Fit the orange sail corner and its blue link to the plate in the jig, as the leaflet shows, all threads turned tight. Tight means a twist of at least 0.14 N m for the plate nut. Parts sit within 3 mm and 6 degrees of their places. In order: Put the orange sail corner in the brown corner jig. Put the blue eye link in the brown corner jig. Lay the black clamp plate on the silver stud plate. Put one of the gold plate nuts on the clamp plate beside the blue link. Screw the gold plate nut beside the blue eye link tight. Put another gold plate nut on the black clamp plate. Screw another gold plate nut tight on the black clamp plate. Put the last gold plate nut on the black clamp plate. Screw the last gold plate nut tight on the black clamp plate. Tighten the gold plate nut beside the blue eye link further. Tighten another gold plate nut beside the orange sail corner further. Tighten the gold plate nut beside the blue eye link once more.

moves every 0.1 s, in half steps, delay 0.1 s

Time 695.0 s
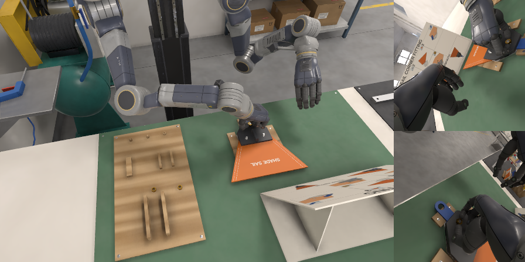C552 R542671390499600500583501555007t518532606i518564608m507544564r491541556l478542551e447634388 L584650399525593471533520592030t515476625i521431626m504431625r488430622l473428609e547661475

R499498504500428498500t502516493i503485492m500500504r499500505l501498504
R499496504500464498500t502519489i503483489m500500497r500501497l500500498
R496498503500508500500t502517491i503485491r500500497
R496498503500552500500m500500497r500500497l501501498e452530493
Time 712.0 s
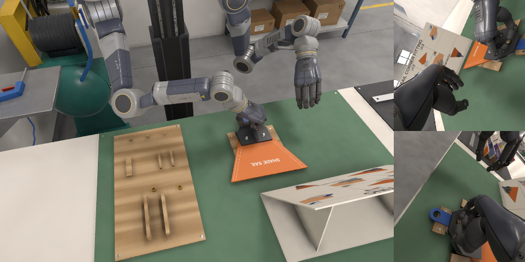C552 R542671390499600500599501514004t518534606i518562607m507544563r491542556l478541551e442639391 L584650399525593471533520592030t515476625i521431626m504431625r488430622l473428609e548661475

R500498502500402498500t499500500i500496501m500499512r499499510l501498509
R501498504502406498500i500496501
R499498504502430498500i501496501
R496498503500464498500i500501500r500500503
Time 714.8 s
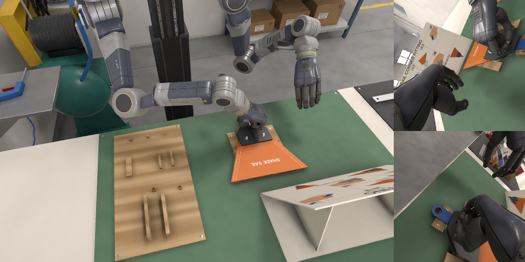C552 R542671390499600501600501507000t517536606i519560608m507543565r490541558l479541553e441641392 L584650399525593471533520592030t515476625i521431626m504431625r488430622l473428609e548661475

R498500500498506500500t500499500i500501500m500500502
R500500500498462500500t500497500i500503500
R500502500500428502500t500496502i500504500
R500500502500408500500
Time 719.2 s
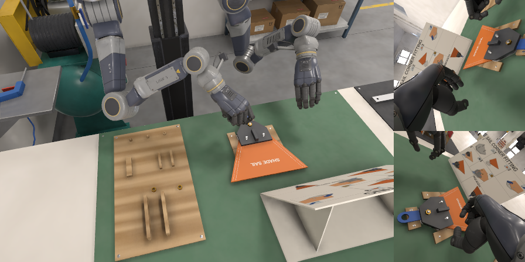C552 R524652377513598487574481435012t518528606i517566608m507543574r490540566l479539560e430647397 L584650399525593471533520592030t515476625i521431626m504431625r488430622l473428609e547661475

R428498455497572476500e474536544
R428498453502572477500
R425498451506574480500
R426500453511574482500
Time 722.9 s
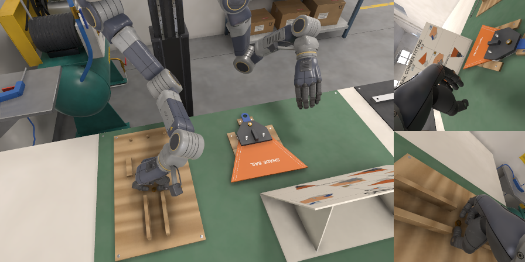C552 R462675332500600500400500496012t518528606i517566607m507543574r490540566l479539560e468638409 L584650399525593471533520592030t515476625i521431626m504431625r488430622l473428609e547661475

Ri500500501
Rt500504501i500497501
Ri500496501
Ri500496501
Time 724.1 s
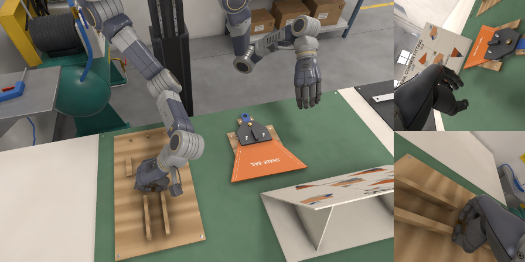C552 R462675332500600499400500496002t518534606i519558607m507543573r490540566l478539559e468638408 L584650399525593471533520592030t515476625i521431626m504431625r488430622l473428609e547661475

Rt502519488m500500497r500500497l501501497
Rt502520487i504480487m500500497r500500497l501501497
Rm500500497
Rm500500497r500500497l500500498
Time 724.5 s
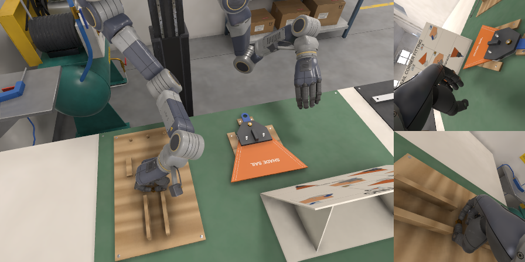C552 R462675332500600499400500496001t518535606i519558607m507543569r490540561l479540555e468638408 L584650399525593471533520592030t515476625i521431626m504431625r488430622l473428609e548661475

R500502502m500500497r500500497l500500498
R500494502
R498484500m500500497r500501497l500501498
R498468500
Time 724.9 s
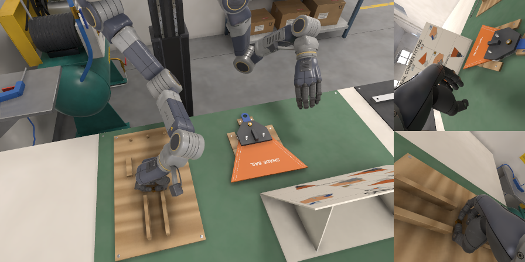C552 R462674332500600499400500496001t518535606i519558608m507543566r490540558l479540553e468638408 L584650399525593471533520592030t515476625i521431626m504431625r488430622l473428609e548661475

R498454502
R501438506500498500500t502520487m500501498r500501499l500501499e517478495
R507428507498492498500e530474507
R528440521493472493500e539492543
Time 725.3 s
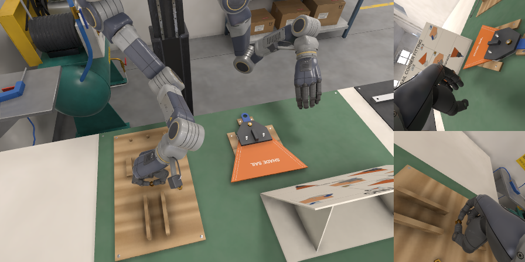C552 R463661333501600499400501493001t518535606i519558608m507544563r490541557l478542551e472634408 L584650399525593471533520592030t515476625i521431626m504431625r488430622l473428609e547661475

R550460535486450490500r499501499e529522576
R564478545478438492500
R570488546474432493500
R572494547475430495500
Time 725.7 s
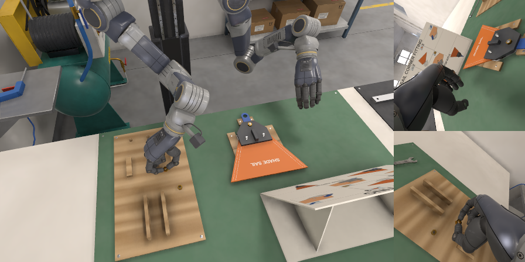C552 R475655340509599488410503457001t518535606i519558608m507544563r490542556l478542551e475639422 L584650399525593471533520592030t515476625i521431626m504431625r488430622l473428609e548661475

R572496547473430497500
R576496547474428503500
R578496548477428508500
R580498548482428512500
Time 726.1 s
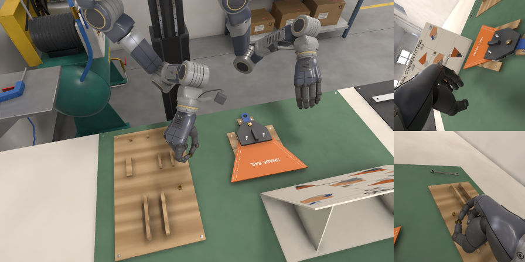C552 R494654351519595476452488413001t518535606i519558608m507544563r490542556l478542551e461655440 L584650399525593471533520592030t515476625i521431626m504431625r488430622l473428609e548661475

R580500546487428517500
R580502546494428520500
R580502546498430521500
R580502544503430524500
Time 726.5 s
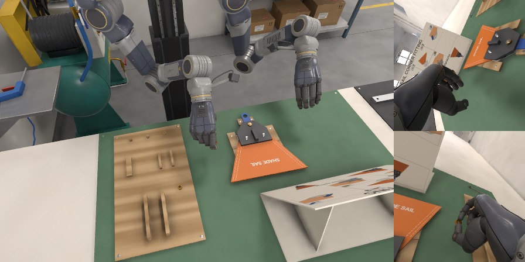C552 R513654362517597480507479403001t518535606i519558608m507544563r490542556l478542551e456657442 L584650399525593471533520592030t515476625i521431626m504431625r488430622l473428609e548661475

R577504542507430525500
R577504540511430524500
R575506541514430522500
R566516534513438516500i504479485m500501500r500501500
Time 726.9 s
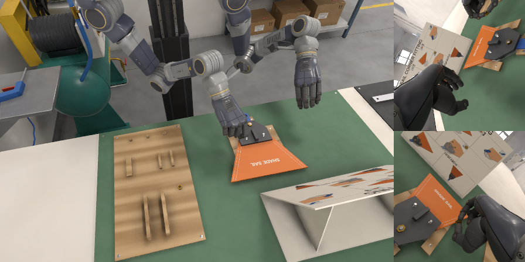C552 R528655370507599492554489416001t518535606i519558608m507544563r490542556l478542551e462654439 L584650399525593471533520592030t515476625i521431626m504431625r488430622l473428609e548661475

R552530529512450512500
R528540517507472507500
R505544505502490502500
R496534501
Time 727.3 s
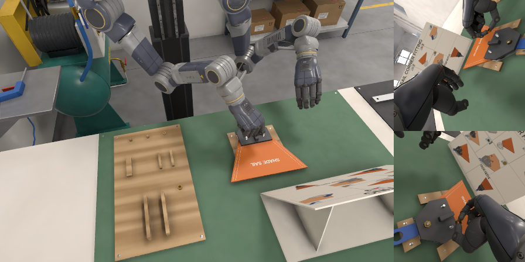C552 R537664376500600500578500437002t518535606i519558608m507545563r490543556l478542551e465651435 L584650399525593471533520592030t515476625i521431626m504431625r488430622l473428609e548661475

R496520501
hold
hold
hold
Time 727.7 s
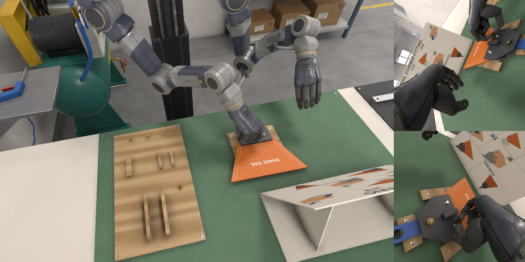C552 R537667376500600500577500437002t518535607i519558608m507545563r490543556l478542551e464652435 L584650399525593471533520592030t515476625i521431626m504431625r488430622l473428609e548661475

hold
R494504499
R492510500
R494510499
R496508501
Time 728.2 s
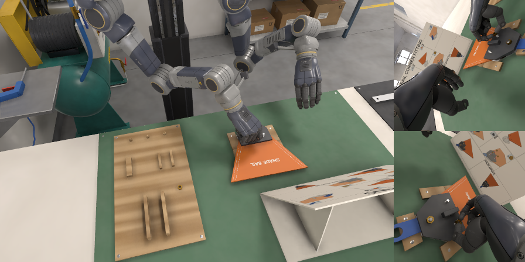C552 R536668375500600500577500437002t518535606i519558608m507545563r490543556l478542551e463653435 L584650399525593471533520592030t515476625i521431626m504431625r488430622l473428609e548661475

R498508500
R498508500
hold
hold
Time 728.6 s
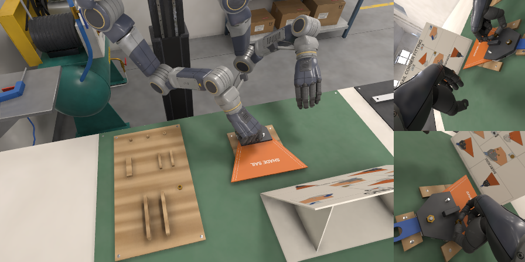C552 R536670375500600500577500437002t518534607i519558608m507545563r490543556l478542551e463653435 L584650399525593471533520592030t515476625i521431626m504431625r488430622l473428609e548661475

hold
R496504503502536500500
R497504505502574500500
R497504505500594502500e532482530
R497504505500602502500
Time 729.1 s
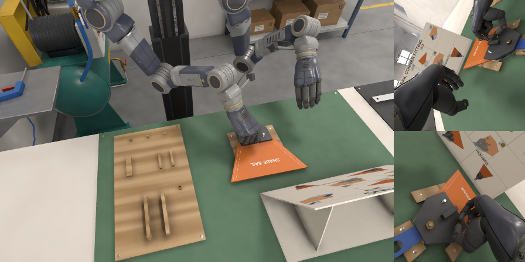C552 R536670375501600501558500418002t518534607i519558608m507545563r490543556l478542551e464653438 L584650399525593471533520592030t515476625i521431626m504431625r488430622l473428609e548661475

R497504507500600500500
R497504505500588500500t501516491i503484490
R497504505503554493500t500506497i501494497
R496504503504516487500t500499500i500501500
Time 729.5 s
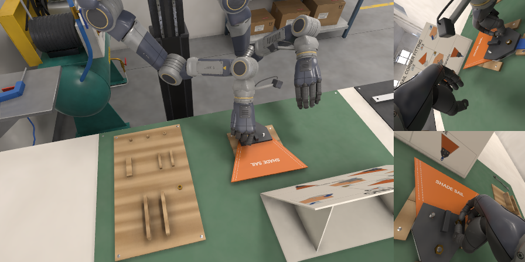C552 R536670376502600500485500401002t517534607i519558608m507545563r490543556l478542551e475644441 L584650399525593471533520592030t515476625i521431626m504431625r488430622l473428609e548661475

R498504500502470491500t501498500i500502500
R498504500497434496500t501496500i500504500
R498502498493410497500t500495501i499504500
R498498498493400497500t499500500i499500500m499498512r500497510l501497508
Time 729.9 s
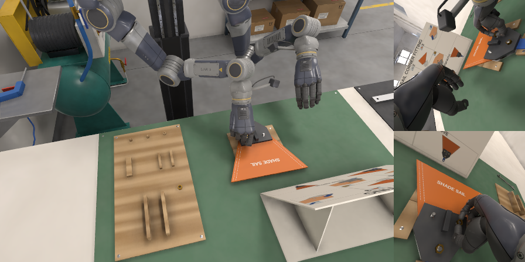C552 R536671376507600502515501401007t518531607i519561608m507545563r490543556l478542551e466652441 L584650399525593471533520592030t515476625i521431626m504431625r488430622l473428609e548661475

R498496500493402497500t500507498i500494498m500498510r500498509
R500496500493414497500t500504499i500497500m500499510r500498508
R500498500496446499500t501505498i501495498m500501502r500500502l500500502e493502487
R498498502498484498500t501510495i502490494m500500498r500500498l500501498
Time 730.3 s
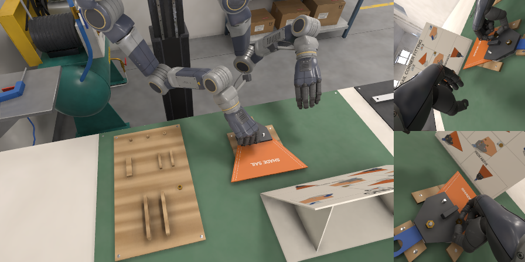C552 R536670375507600502574496432003t518533606i518559608m507543573r490540565l479539559e461655437 L584650399525593471533520592030t515476625i521431626m504431625r488430622l473428609e548661475

R499498504502530500500t502515492i503486491r500500497l501500497
R497498505506568501500t501513493i502489493m500500497r500500497l501501497
R497498505506592501500t501511494i502489494m500500497r500500497l501501498
R496498503506602501500t501509496i502491496m500500497r500500497l501500498
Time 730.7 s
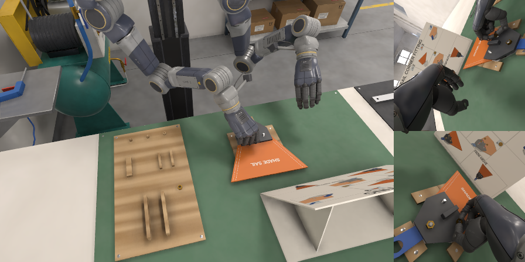C552 R536671376507600503550499413000t517536605i518558607m507543570r490540562l479539556e464653440 L584650399525593471533520592030t515476625i521431626m504431625r488430622l473428609e548661475

R498496502507600503500t501508496i501492496m500500497l500500498
R498496502504588501500t501506498i501494498r500500498
R496498501503556495500t500502499i500498499m500500501r500500501l500501500
R496498501504516487500t501500500i500501500l500500501
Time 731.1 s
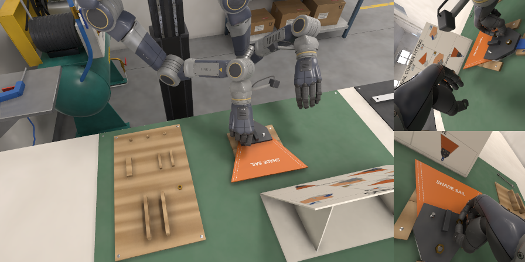C552 R536671376509600502485503401001t517535606i518558607m507544567r490540560l479540554e473646442 L584650399525593471533520592030t515476625i521431626m504431625r488430622l473428609e548661475

R496498501500470490500t501499499i500502499
R496500499493434495500t501497499i500503499
R498500498487410496500i500503500e447538498
R500498498485400497500t500500501i500501501m500500505r500500505l500499505
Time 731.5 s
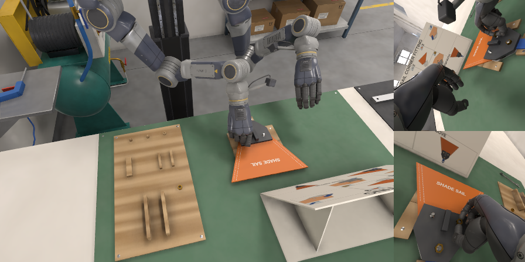C552 R536671376514599504516502401005t517532606i518560606m507543569r490540561l479540555e464653442 L584650399525593471533520592030t515476625i521431626m504431625r488430622l473428609e548661475

R500498498487404496500t501508498i501495499m500500504r500500504l500500503
R500498500489416496500t502516494i502487494m500500501r500501501l500500501
R498498500491446498500t500501500i500499500m500500502r500500501l501500501
R498496500498484498500t501507497i501493497m500500499r500500499l501500500
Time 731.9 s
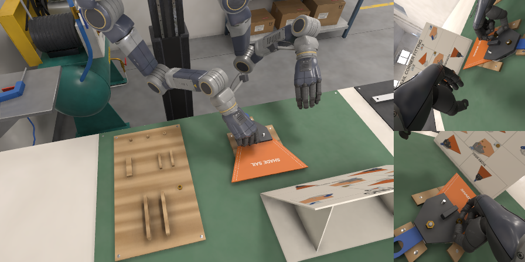C552 R537671375513599504573493432000t518536605i518559607m507543572r490540564l478539558e458656437 L584650399525593471533520592030t515476625i521431626m504431625r488430622l473428609e548661475

R498498502504530499500t501512493i502488493m500500497r500500497l501501498
R497500505509568502500t501509495i502491495m500500497r500500497l501500497
R497498505513590504500t500506497i501494497m500500497r500500497l501500497
R496498503515602503500m500500497r500500497l500500498
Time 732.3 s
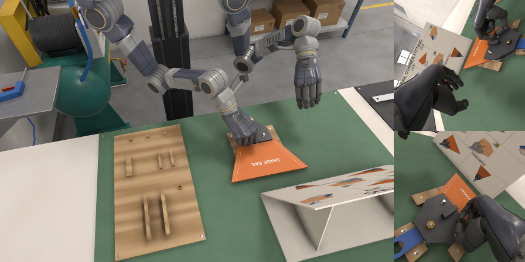C552 R536671376513599504550496414000t518536605i518559607m507543570r490540562l479540556e462654441 L584650399525593471533520592030t515476625i521431626m504431625r488430622l473428609e548661475

R496498503513600502500l500500498e563458519
R496498503509588502500t501506497i501495498
R496498503507556503500t500502499i500499500m500500501r500500501l501500500
R496498501502516502500t501500500i500501500m500500502l500500501
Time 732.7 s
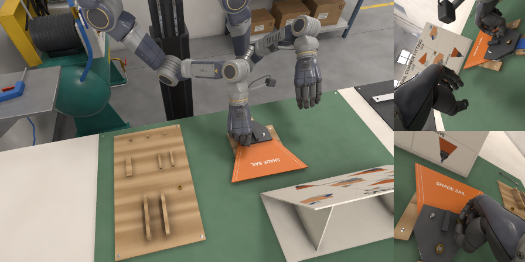C552 R536671376515599503485505401001t517535606i518558607m507543567r490540560l479540554e472647443 L584650399525593471533520592030t515476625i521431626m504431625r488430622l473428609e547661475

R496498499496470501500t501498500i500502500
R498498498492432500500t501497500i500503500r500500501l500500501
R498500498487410496500
R498498500485400497500t500500501i500498501m499500505r500500505l500499505
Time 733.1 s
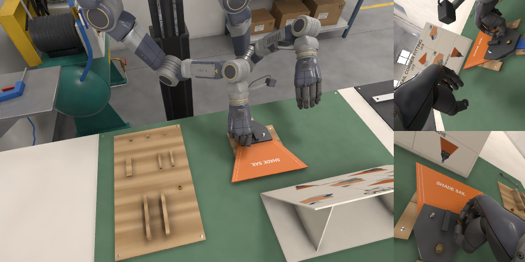C552 R536671376513599504507503400004t518533606i518560607m507543569r490540561l479540555e468650443 L584650399525593471533520592030t515476625i521431626m504431625r488430622l473428609e547661475

R500498500487402496500t500506498i500496499r500500504l500500504
R502498500489414496500t501513494i501490495m500500501r500501501l500500501
R500498502491446496500t502519489i503484490m500500497r500500497l501500497
R498496502497484496500t502513493i503488493l501500497
